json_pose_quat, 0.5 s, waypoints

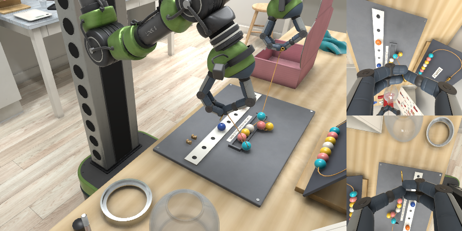R 598 -266 176, 4 -15 -99, -97 -26 0, 0, tips 0 -6 129, 12 5 130, -12 5 130. L 603 62 207, 25 -30 -92, 96 14 22, 0, tips 0 7 129, 12 -3 128, -12 -9 131. Base. Camera 805 -717 523, -49 65 -59, 80 60 0
{"right": {"position": [0.598, -0.266, 0.176], "rotation": [0.049, 0.791, -0.606, 0.063], "gripper": 0.000, "thumb": [0.000, -0.006, 0.129], "index": [0.012, 0.005, 0.130], "middle": [-0.012, 0.005, 0.130]}, "left": {"position": [0.603, 0.062, 0.207], "rotation": [0.198, 0.654, 0.729, -0.027], "gripper": 0.000, "thumb": [0.000, 0.007, 0.129], "index": [0.012, -0.003, 0.128], "middle": [-0.012, -0.009, 0.131]}, "base": [0.000, 0.000, 0.000]}

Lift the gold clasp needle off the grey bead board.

{"right": {"position": [0.600, -0.289, 0.253], "rotation": [0.080, 0.783, -0.609, 0.098], "thumb": [0.000, 0.003, 0.121], "index": [0.012, -0.003, 0.126], "middle": [-0.012, -0.002, 0.126]}, "left": {"position": [0.600, 0.109, 0.248], "rotation": [0.207, 0.637, 0.742, -0.025], "thumb": [0.000, 0.003, 0.127], "index": [0.012, -0.002, 0.127], "middle": [-0.012, 0.003, 0.122]}}
